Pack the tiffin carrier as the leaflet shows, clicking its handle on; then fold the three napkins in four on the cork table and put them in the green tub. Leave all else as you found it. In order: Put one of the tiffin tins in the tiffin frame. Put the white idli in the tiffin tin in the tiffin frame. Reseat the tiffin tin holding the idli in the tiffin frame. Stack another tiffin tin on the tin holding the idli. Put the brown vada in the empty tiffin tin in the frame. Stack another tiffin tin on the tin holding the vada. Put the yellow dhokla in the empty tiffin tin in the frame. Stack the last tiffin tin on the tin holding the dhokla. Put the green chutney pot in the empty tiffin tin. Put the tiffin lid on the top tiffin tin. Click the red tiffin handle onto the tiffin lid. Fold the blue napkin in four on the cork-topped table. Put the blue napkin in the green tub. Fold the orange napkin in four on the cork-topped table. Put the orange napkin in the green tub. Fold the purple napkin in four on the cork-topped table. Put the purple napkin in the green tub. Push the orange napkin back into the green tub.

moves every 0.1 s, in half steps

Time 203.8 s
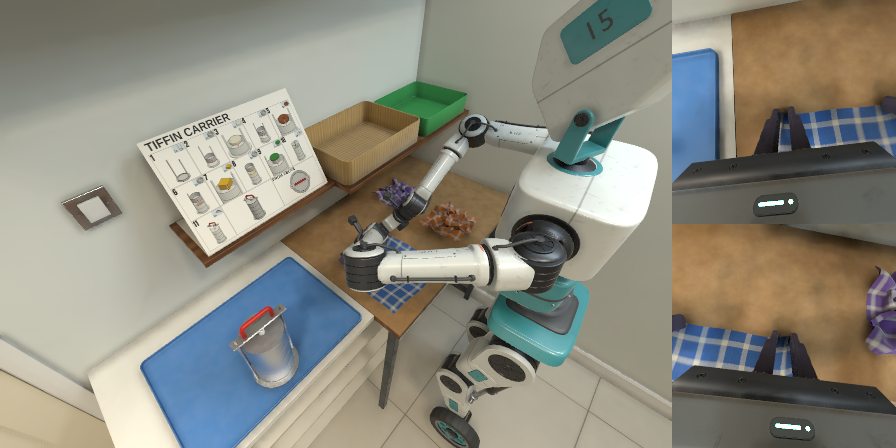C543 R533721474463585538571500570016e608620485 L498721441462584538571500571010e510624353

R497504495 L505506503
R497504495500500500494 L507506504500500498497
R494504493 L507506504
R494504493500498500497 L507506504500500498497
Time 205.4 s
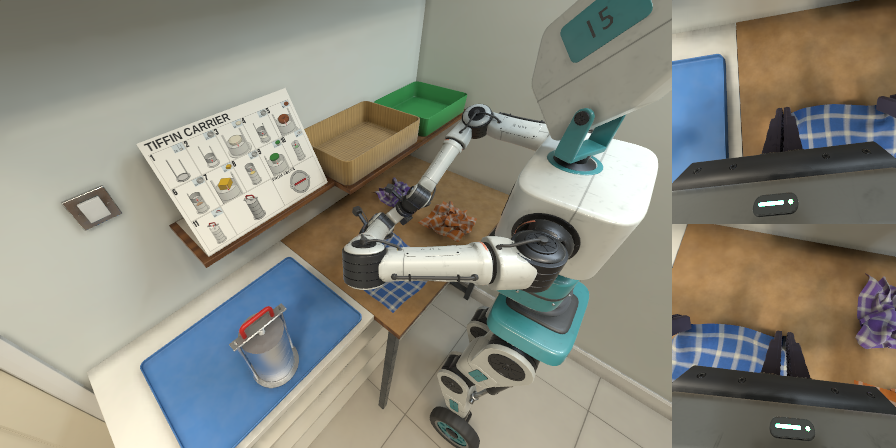C543 R536710470463586536571500570009e608612486 L503710438464586537571500571002e510618350

R520460481500500498500 L520460481498500499500
R521460478500500498500 L521462478
R523466476498500499500e504472501 L523466476498500499500
R524470473498500499500e504468499 L524470473
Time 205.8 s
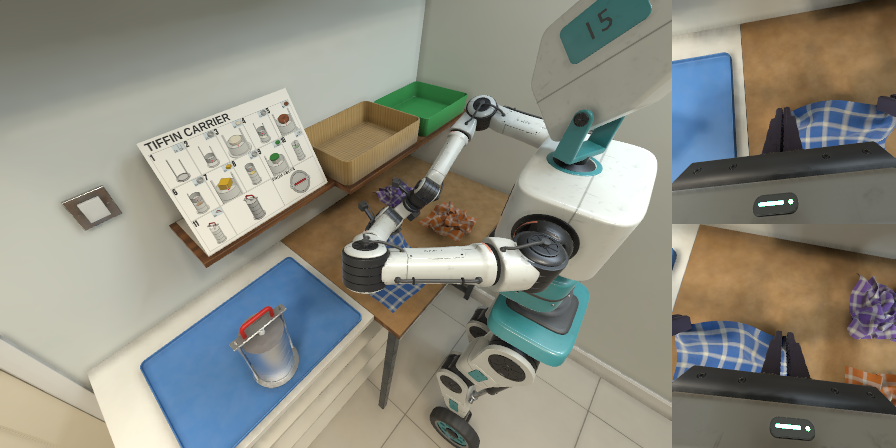C543 R540702464464586535571501571009e610606487 L507702433464586536571500571002e509613345

R528472472 L526472471
R530476470499500496500 L528476470498500499500
R529480468 L530480470
R531484468 L531484468497500497500
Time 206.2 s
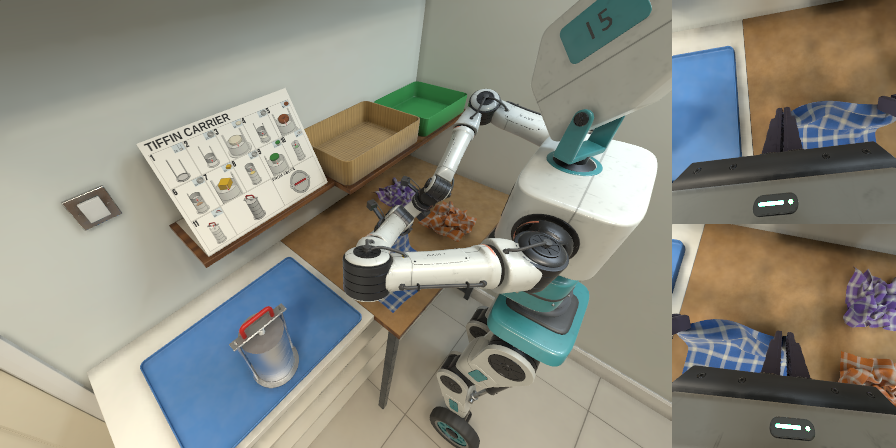C543 R547696457465587535571500571009e610601486 L514696426465587535571500571002e510611339

R531486468498500499500 L533486465e502486477
R531490466 L533490465
R533496465 L533496465498500499500
R534502465500500498500 L534502463
